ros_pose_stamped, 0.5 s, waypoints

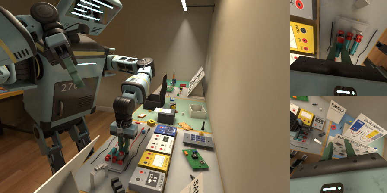R 466 -250 404, 62 1 -79, 63 -61 49, 36. L 453 -37 63, -1 0 -100, -96 -29 1, 17. Base. Camera 870 -529 505, -52 81 -29, 83 55 5
right_pose: {position: {x: 0.4658, y: -0.2503, z: 0.4038}, orientation: {x: 0.847, y: 0.418, z: 0.295, w: 0.141}}
right_gripper: {position: 0.0358}
left_pose: {position: {x: 0.4533, y: -0.0369, z: 0.0634}, orientation: {x: 0.802, y: -0.598, z: -0.004, w: 0.000}}
left_gripper: {position: 0.0168}
base: {forward: 0.0000, left: 0.0000, turn_left: 0.000}

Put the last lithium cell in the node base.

right_pose: {position: {x: 0.4654, y: -0.2505, z: 0.4045}, orientation: {x: 0.847, y: 0.418, z: 0.295, w: 0.141}}
left_pose: {position: {x: 0.4536, y: -0.0358, z: 0.0516}, orientation: {x: 0.803, y: -0.596, z: -0.004, w: -0.001}}
left_gripper: {position: 0.0000}
base: {forward: 0.0001, left: -0.0001, turn_left: 0.000}
